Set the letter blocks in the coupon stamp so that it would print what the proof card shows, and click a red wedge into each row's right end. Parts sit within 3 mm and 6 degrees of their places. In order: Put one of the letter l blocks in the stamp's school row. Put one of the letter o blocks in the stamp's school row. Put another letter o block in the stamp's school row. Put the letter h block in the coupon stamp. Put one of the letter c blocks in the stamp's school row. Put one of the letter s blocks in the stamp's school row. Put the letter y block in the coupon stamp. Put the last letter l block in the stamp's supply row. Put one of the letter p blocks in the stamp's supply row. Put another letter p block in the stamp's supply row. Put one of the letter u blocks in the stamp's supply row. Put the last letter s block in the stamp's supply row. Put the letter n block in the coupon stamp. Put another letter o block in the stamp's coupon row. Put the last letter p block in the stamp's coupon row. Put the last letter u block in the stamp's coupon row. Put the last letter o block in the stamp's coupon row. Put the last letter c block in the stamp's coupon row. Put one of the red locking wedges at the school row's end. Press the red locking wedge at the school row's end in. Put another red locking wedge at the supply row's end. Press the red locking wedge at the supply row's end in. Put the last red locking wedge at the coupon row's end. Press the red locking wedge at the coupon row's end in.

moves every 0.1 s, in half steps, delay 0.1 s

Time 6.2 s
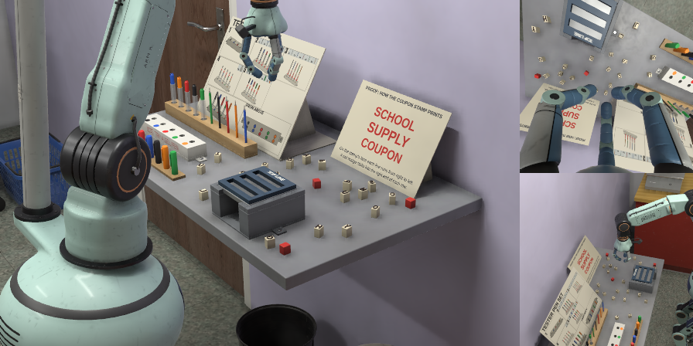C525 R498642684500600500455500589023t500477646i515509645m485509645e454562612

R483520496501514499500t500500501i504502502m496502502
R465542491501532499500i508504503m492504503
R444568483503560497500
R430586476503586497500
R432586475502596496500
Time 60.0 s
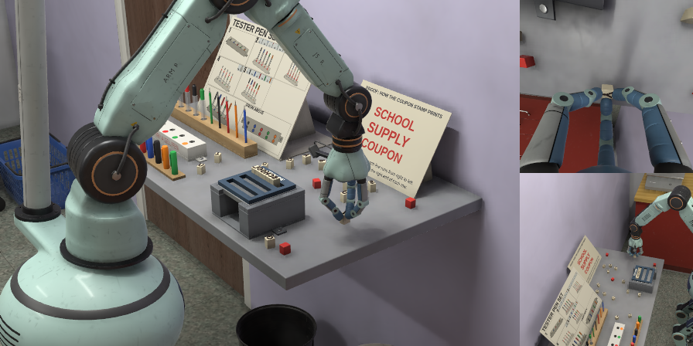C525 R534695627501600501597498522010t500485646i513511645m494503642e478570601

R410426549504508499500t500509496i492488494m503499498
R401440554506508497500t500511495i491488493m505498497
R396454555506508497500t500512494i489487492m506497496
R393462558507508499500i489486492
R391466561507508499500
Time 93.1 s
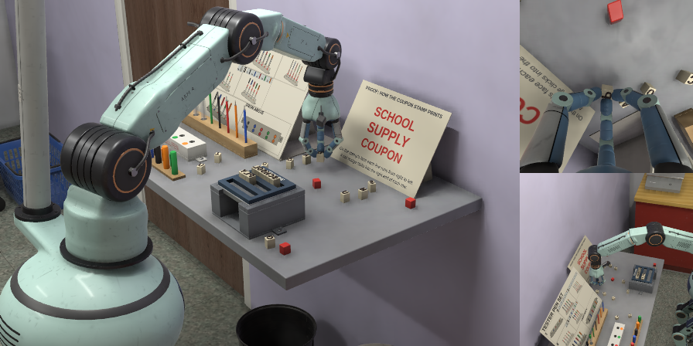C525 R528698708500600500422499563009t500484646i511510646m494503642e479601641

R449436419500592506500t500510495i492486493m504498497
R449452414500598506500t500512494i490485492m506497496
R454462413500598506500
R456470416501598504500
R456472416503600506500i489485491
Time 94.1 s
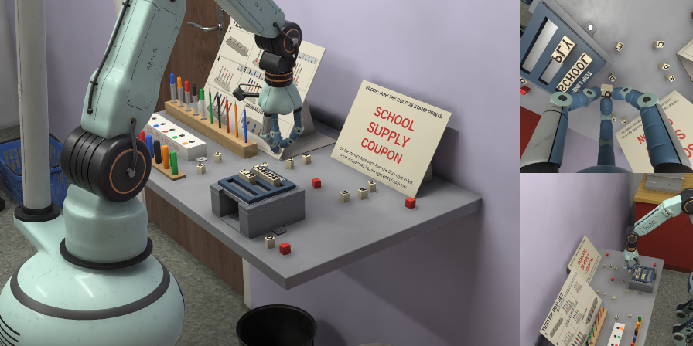C525 R502677662502599510580493560008t500483646i513509646m496502641e454559603

R447510414503576500500
R457526437500556500500
R475534469499532501500i490483491m503499498
R490532492499512501500
R497518500
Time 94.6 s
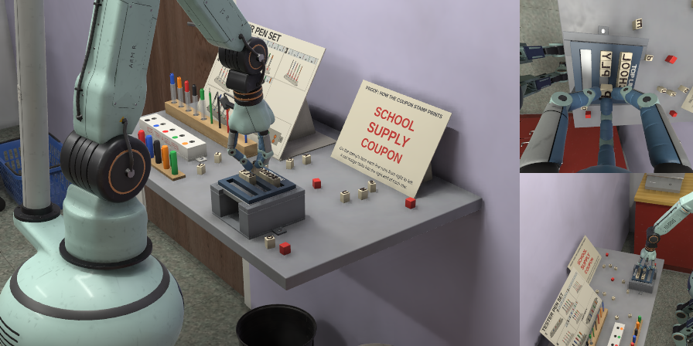C525 R491681646507599510599492511009t500483646i513508646m496503641e449555596

hold
R499500499500500500500
R500500500t500513494m502499499
hold
hold
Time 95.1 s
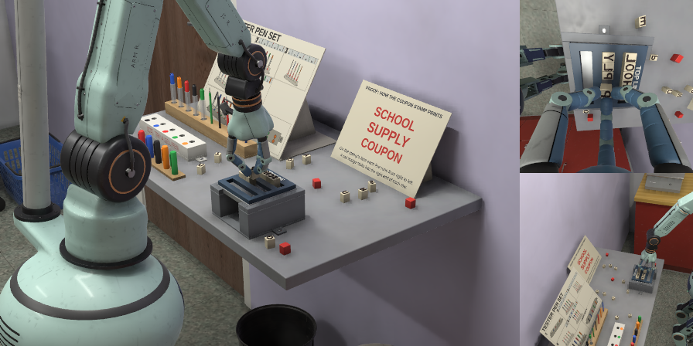C525 R491683646507599510599492511009t500483646i513508646m496502641e449555596

R500502500501500501500
R501506501505498503500
R503510500508496503500
R503512500508496503500
R503510500510496505500
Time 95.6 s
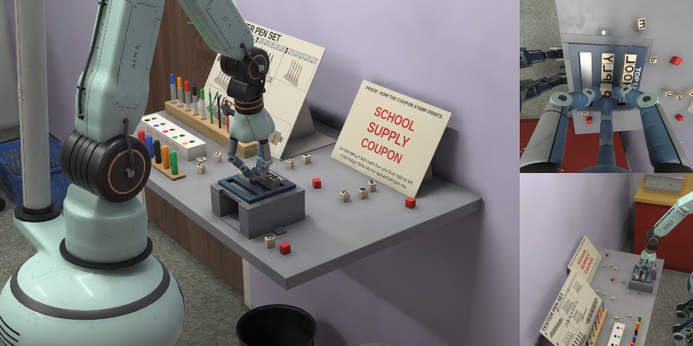C525 R491684646505599514599493512009t500483646i513508646m496502641e450556597

R503510503m501499499
R501510501
R497508500
R496506498
R497504500500500503500
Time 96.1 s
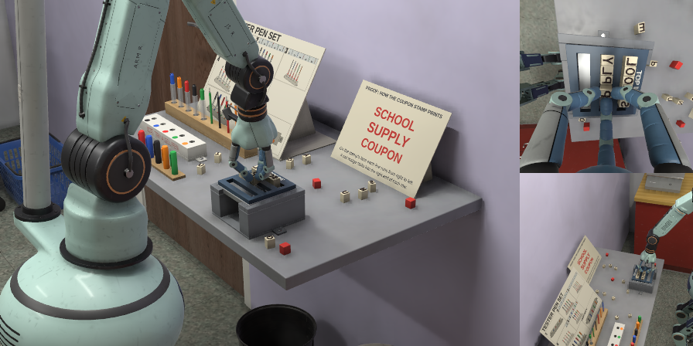C525 R491687647503598517599495513009t500483646i513508646m496502641e452557598

R500506503497500505500
R501508504494500508500
R500510506494500508500
R501508504495500507500m500499499
hold
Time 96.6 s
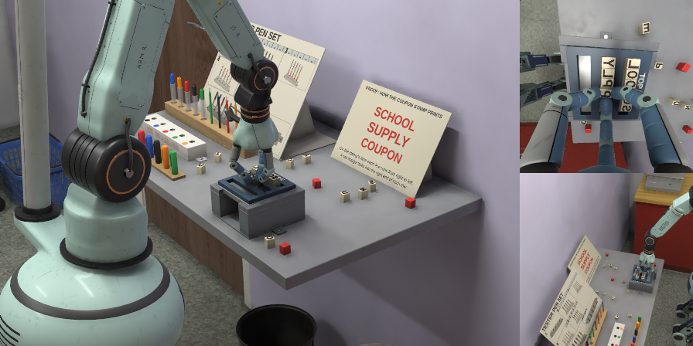C525 R491689647497599514599501513009t500483646i513508646m496502641e455559601

hold
Rt500510495i491489494m500499500
Rt500504498i497496498m501500500
Rt500499500i501500500m499501500
Rt500497500i503501500m497502500
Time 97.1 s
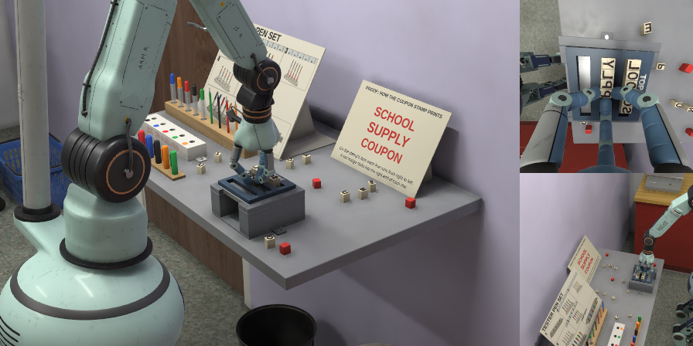C525 R491689647496599513599502513010t500482646i513508646m495502641e456559601

Rt500496500i504502500m496502500
hold
Rt500499500
Rt500501500i504502501
R500498500
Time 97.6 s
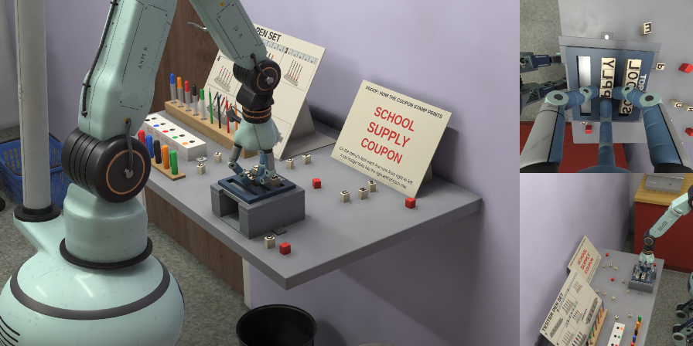C525 R491689647497599513599502513016t500478646i515509645m491504641e455559601

R500476500i504502502
R507454505i504502502
R543454515497502500500t500499500i502501500m496503502
R586468527494504500500m493505504
R613484536493504498500m492505504
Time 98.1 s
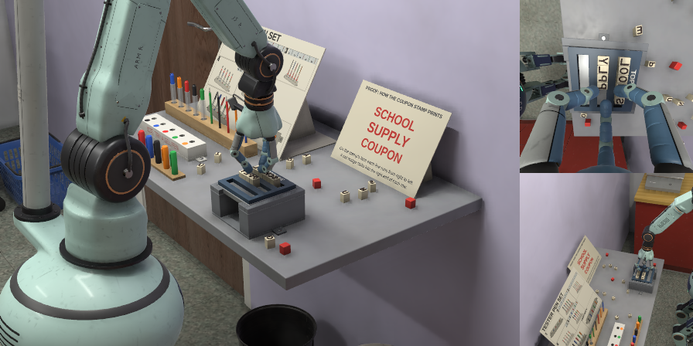C525 R497681649497599512599502512020t500479646i519511646m490505642e456559600

R618496536492504497500m494504503
R617502535492504497500m496503502
R618508536492506497500
R614524537492506497500m498501501
R603542534495504497500i500500501
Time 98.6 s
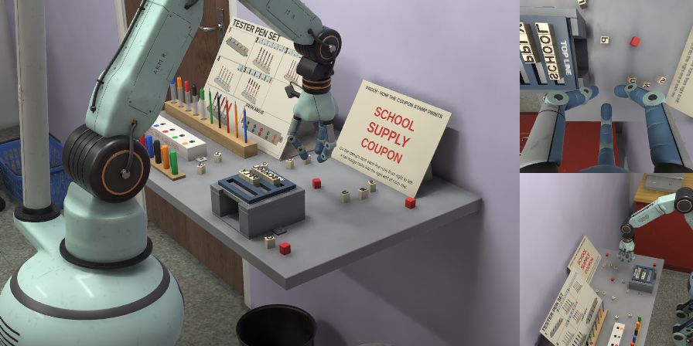C525 R529680658498600504600501508027t500478646i519511646m482511646e475573612

R568566522495504497500
R528582507
R505572503499500496500
R499550501
R497526500
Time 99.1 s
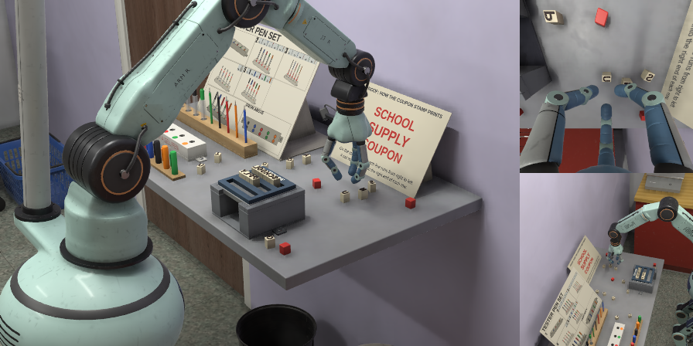C525 R542698662500600500600500506028t500478646i519511647m481511646e486585619

hold
R500500500500502500500
R500500500
hold
R500502500
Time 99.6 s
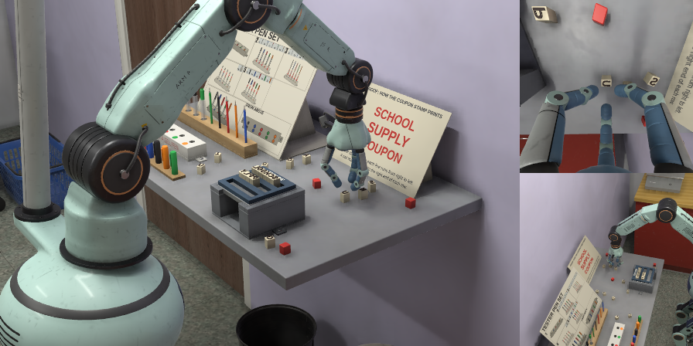C525 R542700662500600500600500505028t500478646i519511647m481511646e486586619

R500516500500502500500
R499530501500504500500
R499532501
R500528500
R500516500
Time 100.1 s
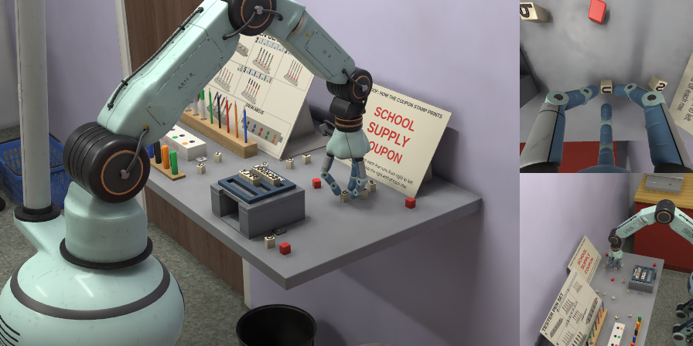C525 R541706662500600500600500503028t500478646i519511647m481511646e488589621

hold
hold
Rt500504500i495497499m504498500
hold
Rt500504500i495497500m504498500
Ri499499500m504498500
